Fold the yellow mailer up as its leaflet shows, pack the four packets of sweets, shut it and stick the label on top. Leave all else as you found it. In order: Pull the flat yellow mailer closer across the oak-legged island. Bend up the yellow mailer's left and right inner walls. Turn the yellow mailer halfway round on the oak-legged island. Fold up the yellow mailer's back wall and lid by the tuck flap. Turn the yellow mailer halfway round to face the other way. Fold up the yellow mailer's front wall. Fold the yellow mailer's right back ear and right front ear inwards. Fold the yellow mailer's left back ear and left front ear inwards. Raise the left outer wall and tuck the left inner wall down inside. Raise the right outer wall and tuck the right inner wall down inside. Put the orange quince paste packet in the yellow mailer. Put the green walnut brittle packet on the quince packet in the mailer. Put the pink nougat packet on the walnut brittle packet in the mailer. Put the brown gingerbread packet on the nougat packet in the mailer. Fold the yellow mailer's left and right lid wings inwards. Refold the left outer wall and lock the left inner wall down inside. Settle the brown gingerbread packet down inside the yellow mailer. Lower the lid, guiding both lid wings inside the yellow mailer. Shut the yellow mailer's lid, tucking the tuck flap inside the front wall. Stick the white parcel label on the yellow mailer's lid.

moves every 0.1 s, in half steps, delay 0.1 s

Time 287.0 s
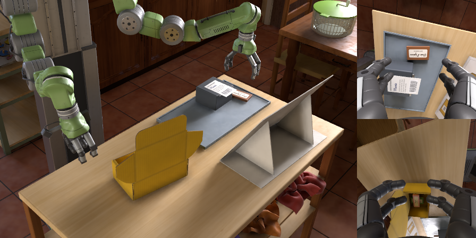C536 R434721504518598498444512582040t519472631i518528631m482528631r482472631e389689568 L572734660500600500584500445106t519561646i518439646m482439646r482561647e497692666

L500500500
hold
hold
hold
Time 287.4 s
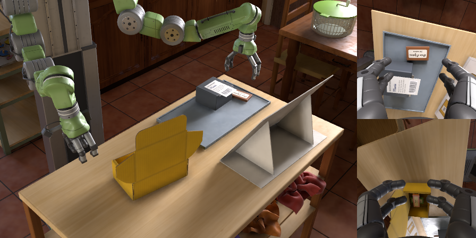C536 R434720504518598498444512582040t519472631i518528631m482528631r482472631e389689568 L572734660500600500584500445106t519561646i518439646m482439646r482561647e497692666

L497528500t500499500i500501500m500501500r500499500
L499558502
L499570502
L502568501500498500500
